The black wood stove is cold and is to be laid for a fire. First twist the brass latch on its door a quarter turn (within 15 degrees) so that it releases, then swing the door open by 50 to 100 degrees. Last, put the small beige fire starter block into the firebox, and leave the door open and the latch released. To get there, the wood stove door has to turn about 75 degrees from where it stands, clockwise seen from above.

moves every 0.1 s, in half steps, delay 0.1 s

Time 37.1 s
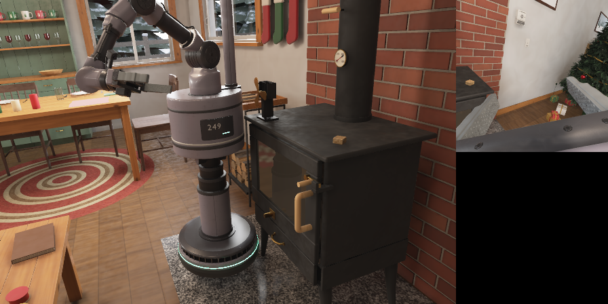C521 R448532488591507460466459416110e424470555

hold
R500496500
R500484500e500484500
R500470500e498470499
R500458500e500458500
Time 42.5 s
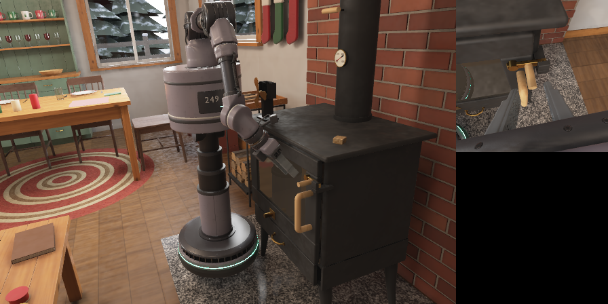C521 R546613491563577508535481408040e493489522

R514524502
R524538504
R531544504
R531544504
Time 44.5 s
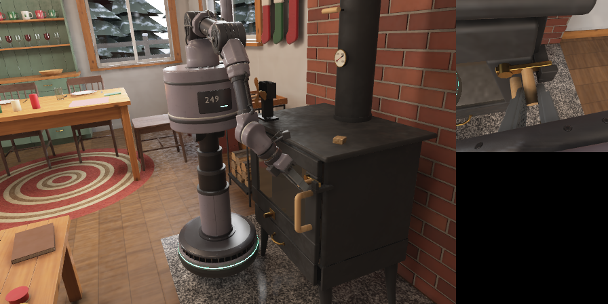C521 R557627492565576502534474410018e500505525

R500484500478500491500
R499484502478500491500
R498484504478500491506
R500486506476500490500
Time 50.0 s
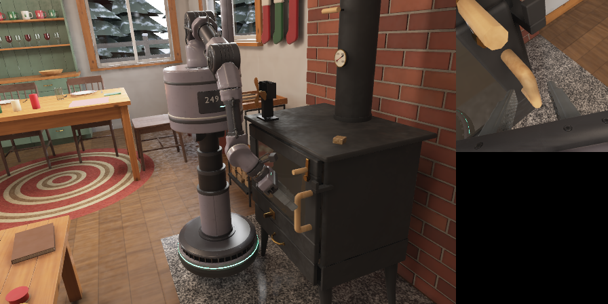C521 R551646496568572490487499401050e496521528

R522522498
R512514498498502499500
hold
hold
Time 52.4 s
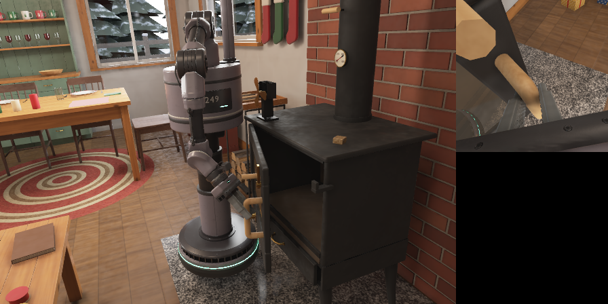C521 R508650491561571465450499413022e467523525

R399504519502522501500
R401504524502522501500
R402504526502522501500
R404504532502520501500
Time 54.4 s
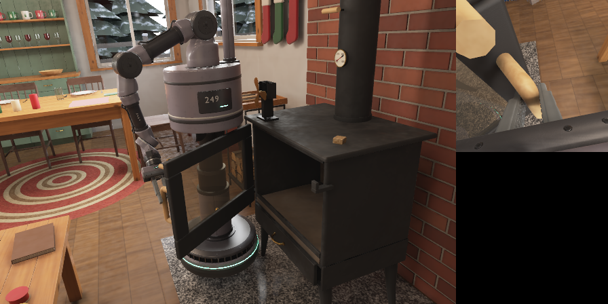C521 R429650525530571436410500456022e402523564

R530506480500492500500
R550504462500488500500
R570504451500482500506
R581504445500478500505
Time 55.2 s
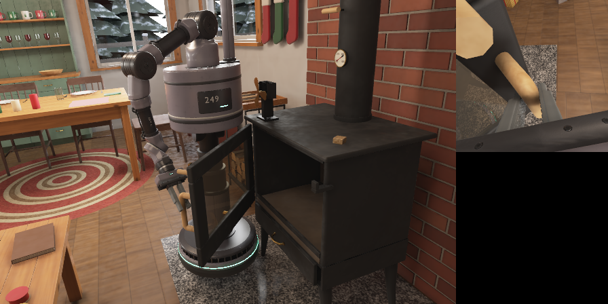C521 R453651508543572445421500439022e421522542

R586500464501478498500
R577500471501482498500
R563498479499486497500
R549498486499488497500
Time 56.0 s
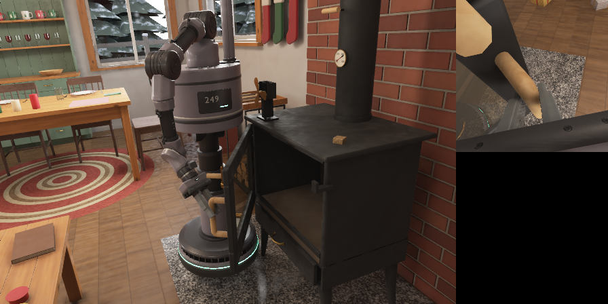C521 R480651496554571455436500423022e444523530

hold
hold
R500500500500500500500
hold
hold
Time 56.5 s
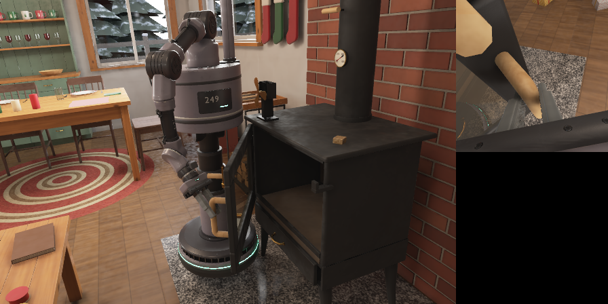C521 R480651496554571455436500423022e444523529

hold
R500500500500500500540
R500500500500500500540
R500500500500500500540
R500500500500500500540
R500500500500500500531
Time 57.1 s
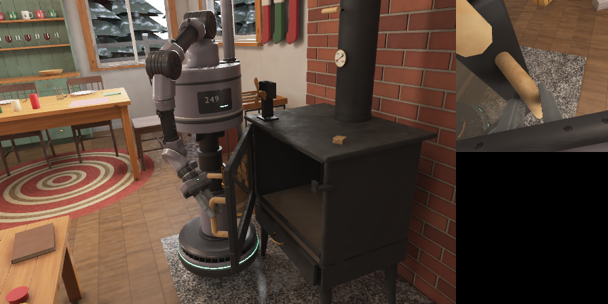C521 R480651496554571455436500423034e444523529

hold
R493492506
R477474519
R458462532504496502500
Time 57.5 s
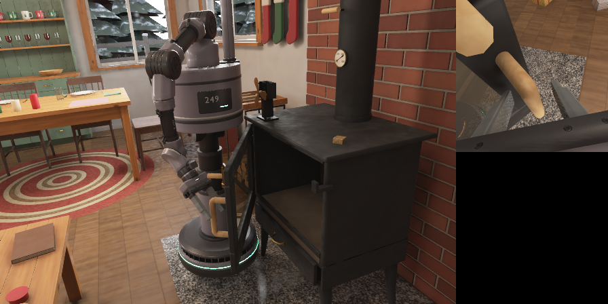C521 R480650497554571455436500423065e444522529

R438464546508490506500
R423472550511486509500
R412478546514482514500
R413474527511478515500
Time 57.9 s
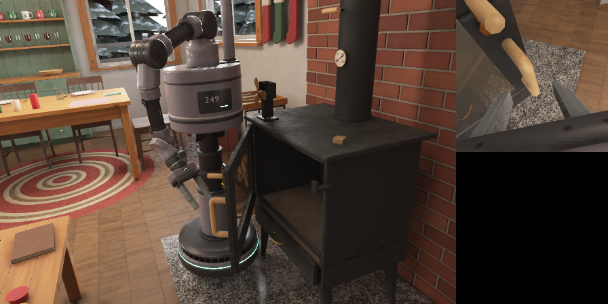C521 R467643506553575461440500420065e431512532

R430456492505476513500
R455438462501476509500
R489426443497478503500
R515424437494478498500
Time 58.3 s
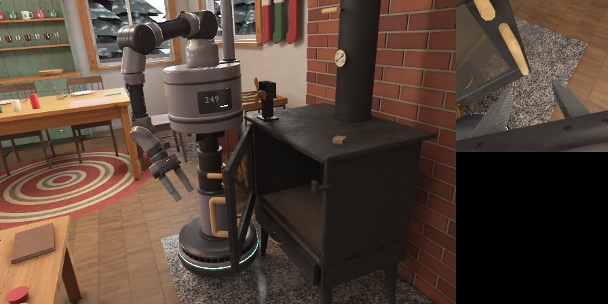C521 R452633505551581472454498411065e424499534

R534424440496478494500
R547424444497480492500
R558426450498480490500
R568430457499480491500
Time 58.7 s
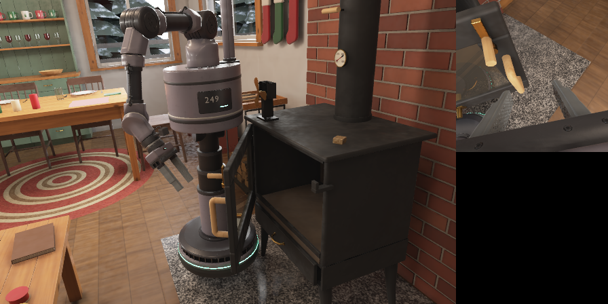C521 R460615491558578478470496405065e433485528

R574434464499480491500
R581438471500480489500
R586442480502480490500
R592448486504480491500
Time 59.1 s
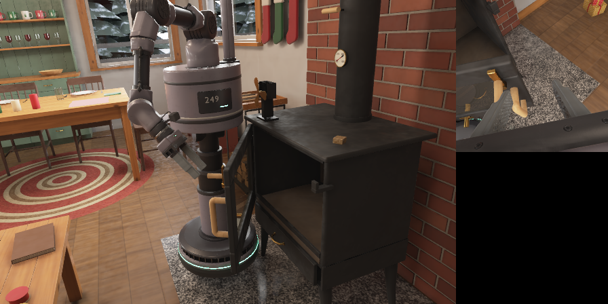C521 R474602485564575486482497402065e442479525

R598458493504480491500
R600466498503480493500
R602472504503482493500
R605478509501482492500
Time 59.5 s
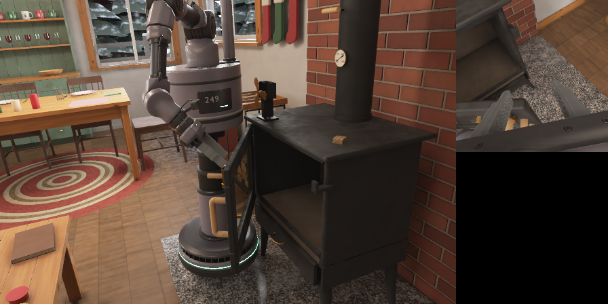C521 R494593483569573498497500400065e455474522

R605484513501482492500
R603486517503482493500
R604488522502482494500
R603488523500480494500
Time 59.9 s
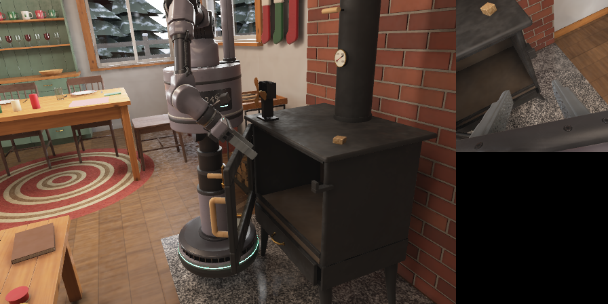C521 R517589486571569509511502401065e469474521

R602488525500480494500
R602484525500480494500
R599482528500480494500
R598478530500478494500
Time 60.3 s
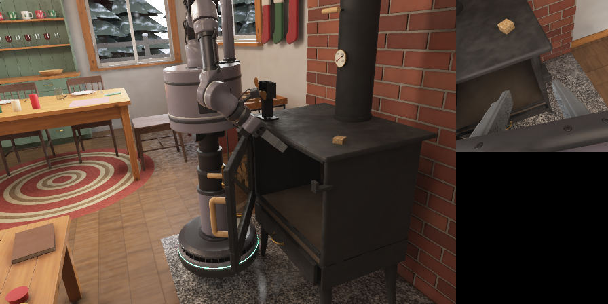C521 R539586491571567520526502403065e484475522

R596476534500478496500
R596478536500478496500
R596478540500476496500
R589484541500478496500
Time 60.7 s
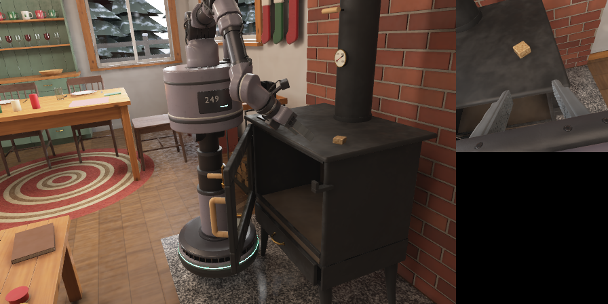C521 R560582498569565532541501409065e498475525

R579492539500482496500
R567500537499486497500
R550512530499492497500
R533516520501496498500
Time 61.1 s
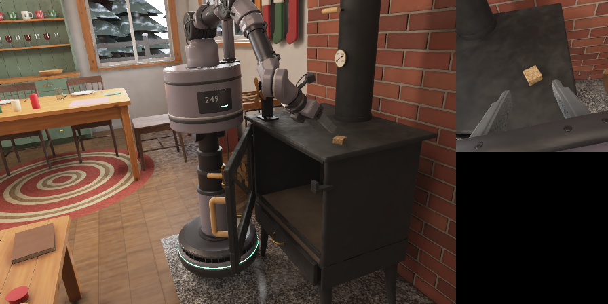C521 R577580507564564542554500416065e509478529

R513510510
hold
R500500500
hold
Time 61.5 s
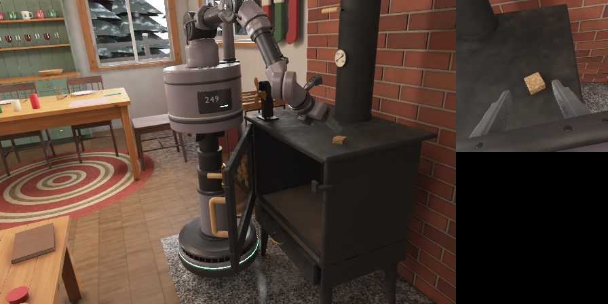C521 R581582510564564543556500417065e512481530

R506504502498498499500
R518516508497490501500
R533528514499486502500
R540536519500490500500
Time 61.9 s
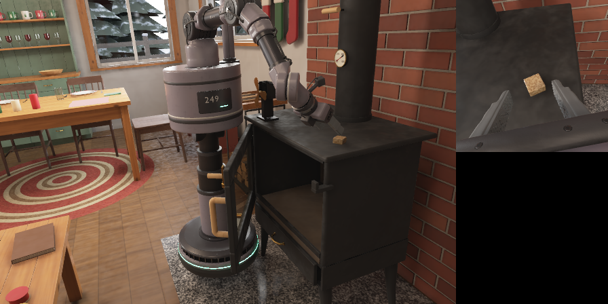C521 R584584511561564546560500420065e513484530

R538536522
R532530522500500500500
R525526519500500500500
R519520512
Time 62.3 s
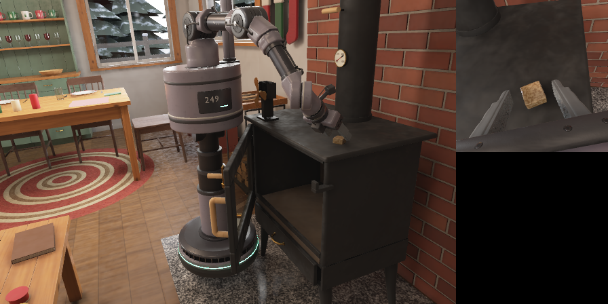C521 R592592516559564548563500422065e519495533

R513514510
R507506505
hold
hold
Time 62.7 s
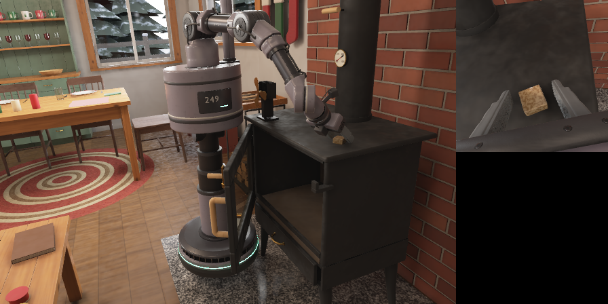C521 R594594517560564548563500422065e520497534

R500500500500500500463
hold
hold
hold
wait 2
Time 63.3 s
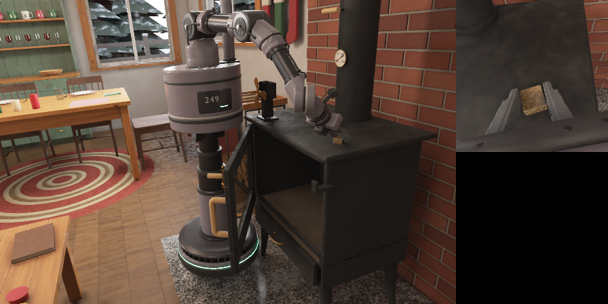C521 R594594517560564548563500422034e520497534

R498490499
R497464497498502499493
R489446489496508498500
R469452476494518500500
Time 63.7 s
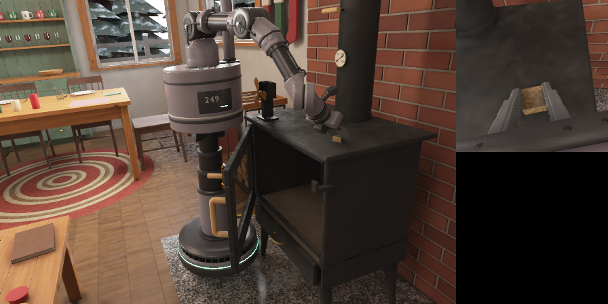C521 R594590517560564547562499422034e520492534

R446470464491526501500
R424492464491528507500
R408506470492526510500
R401510478495520511500
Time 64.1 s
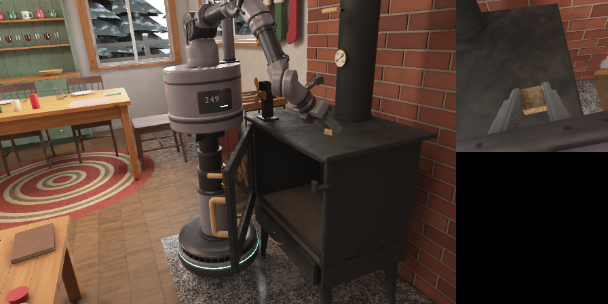C521 R583584511567567531547494412034e513475532

R398512486500514511500
R399516493504506510500
R406518496505502509500
R422522500505500509500
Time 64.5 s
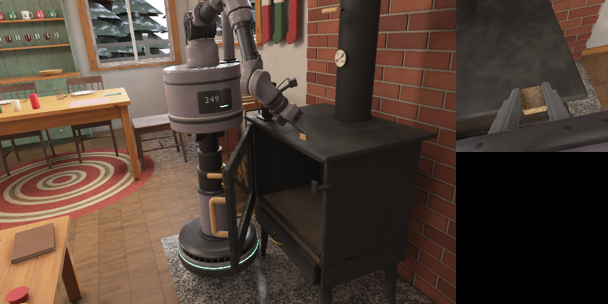C521 R561586507566572523537496407034e502468528

R443520502
R471512501
R493504501501500503500
hold
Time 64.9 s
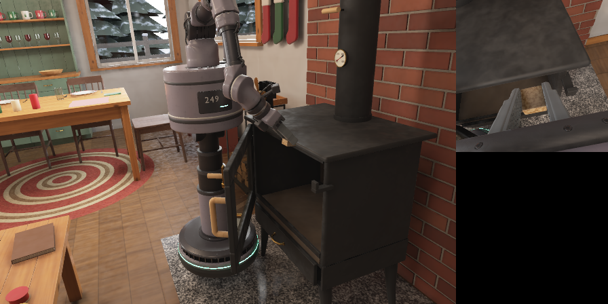C521 R548590507563574524537499407034e495468526

hold
R501502498
R501508498e500508500
R500518500e500518500
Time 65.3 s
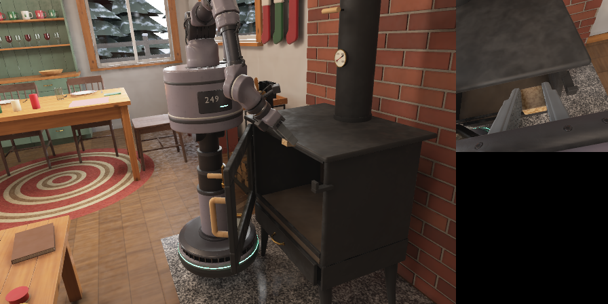C521 R549590507563574524536500407034e496469526

R500528500e500528500
R500538500e500538500
R500548500e501546498
R500544500e501544498
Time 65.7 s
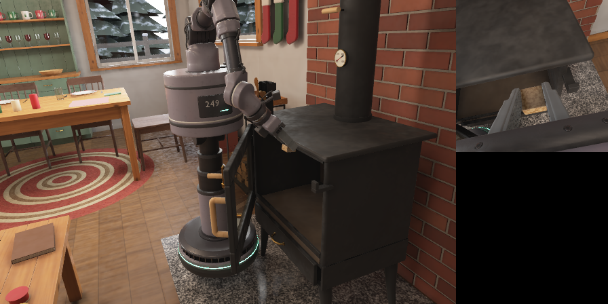C521 R549596507563574524536500407034e496475525

R500542500e500540500
R500542500e500540500
R500538500e500538500
R500538500e500536500
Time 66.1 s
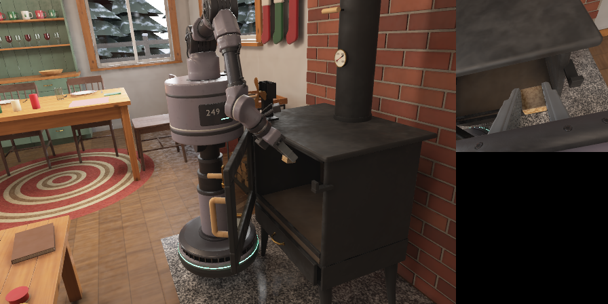C521 R549606507563574524536500407034e496484525

R499534502e500534500
R500532500e499532502
R500538500e499538502
R500546500e500546500
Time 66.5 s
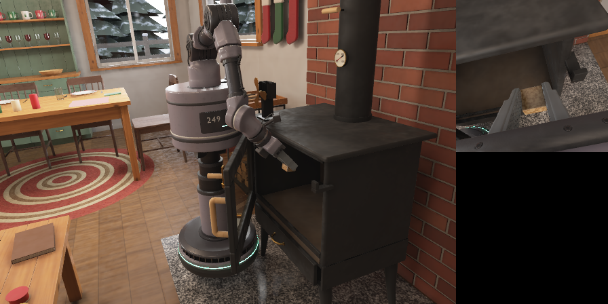C521 R549614507563574524536500407034e496492525

R500546500e500546500
R500542500e500542500
R500540500e500538500
R500536500e500536500
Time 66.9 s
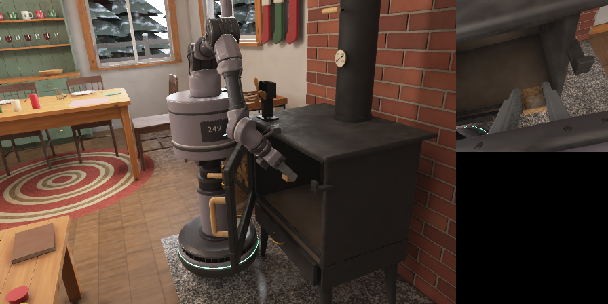C521 R549623507563574524536500407034e496502525

R500536500e500536500
R500536500e500536500
R500536500e500536500
R500536500e500536500
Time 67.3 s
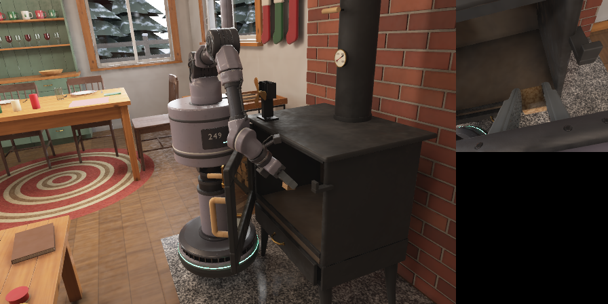C521 R549632507563574524536500407034e496512525

R500534500e500534500
R500528500e499530502
R500520500e500520504
hold
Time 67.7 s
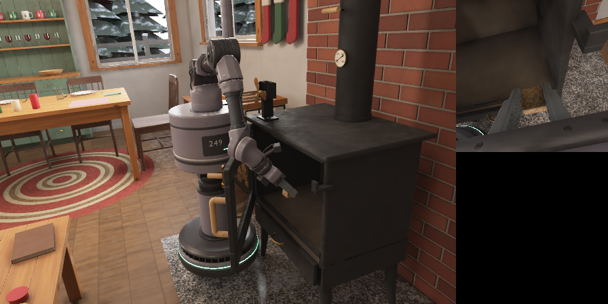C521 R549639507563574524536500407034e496517525

hold
hold
hold
hold
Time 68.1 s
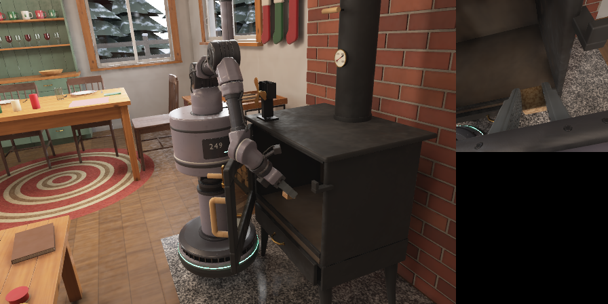C521 R549640507562574524536500407034e496518526

R516524502500498506500
R534550508497496512500
R544572514497496512500
R544582520499500508500
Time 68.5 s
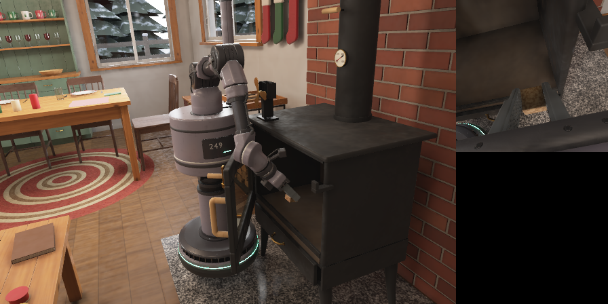C521 R552645508559577525538501408034e500522526

R541586532502504501500
R537586541502506494500
R537578552502506490500
R537570561504504486500
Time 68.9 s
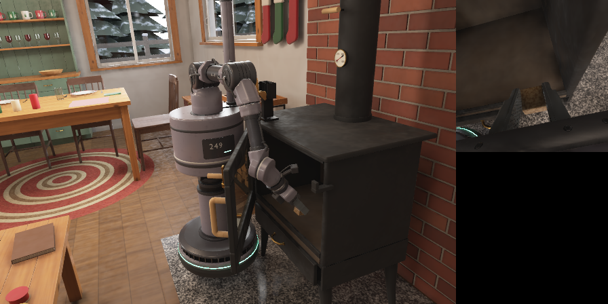C521 R561663515557577527538504407034e508538527

R542562570504504484500
R548556572504504484500
R550552573502504486500
R551552571499502487500
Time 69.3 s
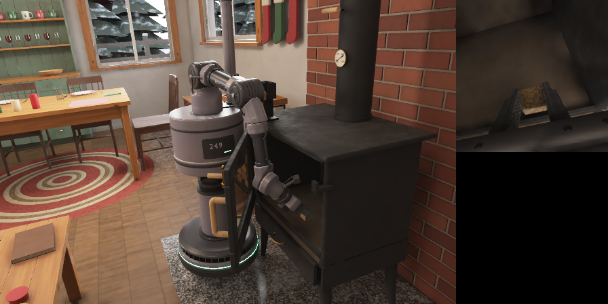C521 R571677529565570528536503407034e514553531

R546560560498502488500
R540566549499502491500
R531562535498502495500
R523554518497502497500
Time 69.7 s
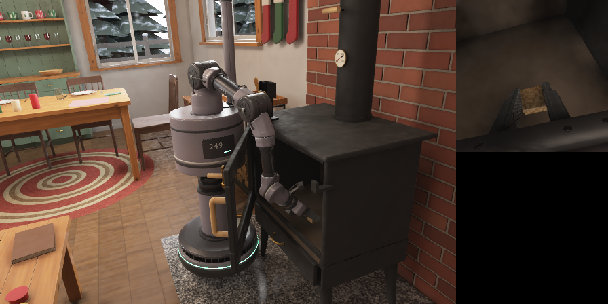C521 R581690542571565528536501407034e521568539

R514546508
R507536505
R503528503
R504522502
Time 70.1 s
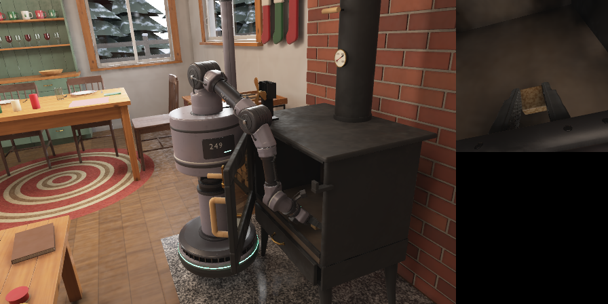C521 R585700545572564527535500406034e521580545

R502512501500502500500
hold
hold
R499502502500500500521
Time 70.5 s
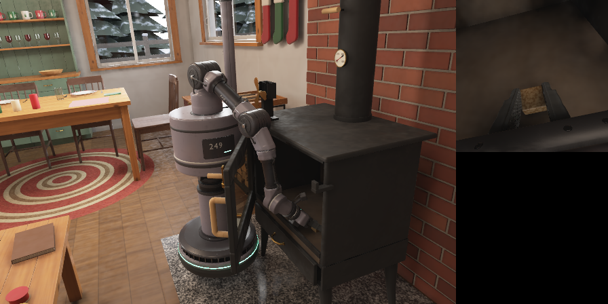C521 R585702545572564526534500406034e520583547

hold
hold
hold
hold
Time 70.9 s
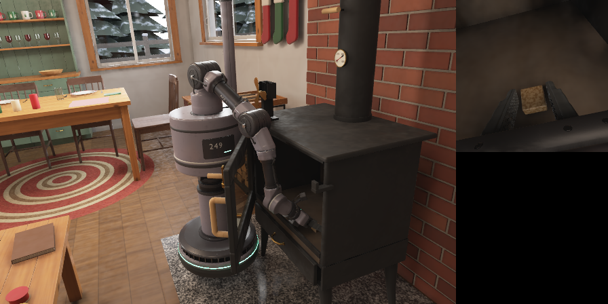C521 R585703546572564526534499406055e520583547

hold
R498496499
R492472492
R483448484501500503500
R472430469501498509500
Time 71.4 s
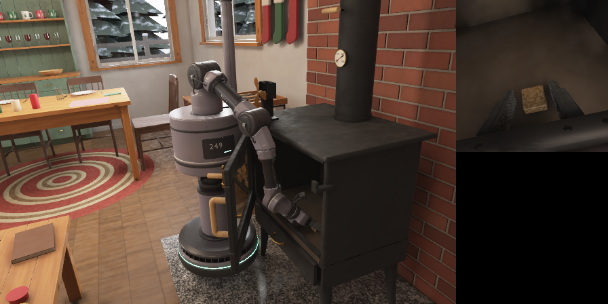C521 R584700545572564526534499406055e521580545

R465424455499496513500
R457428443499496517500
R453434437498498521500
R450438434495500522500
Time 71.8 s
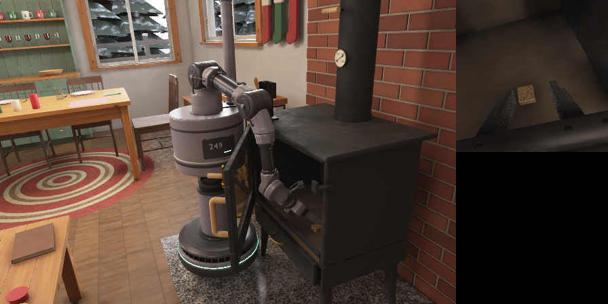C521 R577685536566570526535501406055e520560536

R446438432495500522500
R443438433494500519500
R443438435492502518500
R441436439491502516500
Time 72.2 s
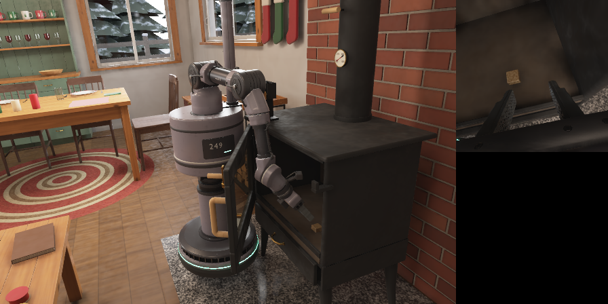C521 R565671521556580522534502406055e514542530

R441434445493502512500
R442428458
R445426475499500502500
R463432495503496493500
